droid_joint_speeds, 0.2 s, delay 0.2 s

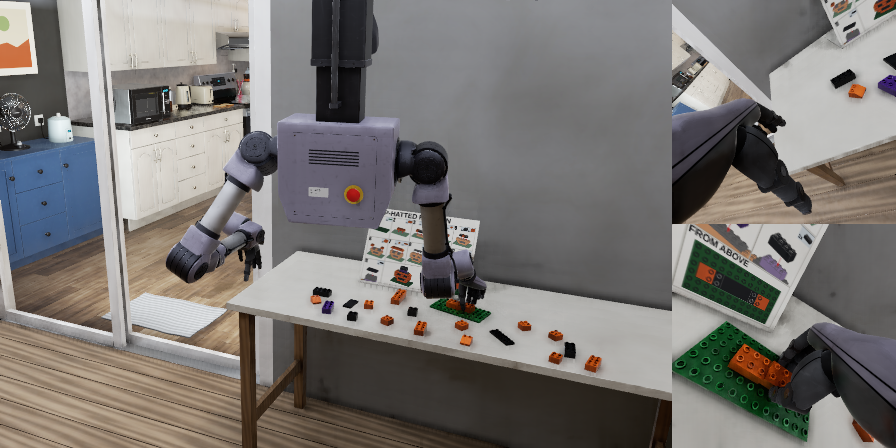R joints 2 8 80 -13 -50 37, 491 -380 28, 1 1 -100, 87 -49 1, 25, tips 16 25 124, 22 66 125, 5 65 123, -12 43 56, -28 40 51. L joints -31 28 129 12 -59 20, 332 348 147, 0 0 -100, -100 0 0, 96, tips 15 12 123, 26 -105 124, 5 -106 125, -16 -106 122, -40 -102 103. Torso joints 528. Base. Camera -1531 -265 929, 94 17 -30, 18 -98 2

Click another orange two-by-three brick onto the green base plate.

[0.02, 0.02, 0.12, 0.00, -0.11, -0.03, 0.89, 0.000, 0.000, 0.000, 0.000, 0.000, 0.000, 0.000, 0.000, 0.000, 0.000, 0.000, 0.000, 0.000, 0.000, 0.000, 0.03, -0.05, -0.01, 0.00, -0.02, -0.04, 0.00, 0.000, 0.000, 0.000, 0.000, 0.000, 0.000, 0.000, 0.000, 0.000, 0.000, 0.000, 0.000, 0.000, 0.000, 0.000, 0.001, 0.000, 0.000, 0.00]
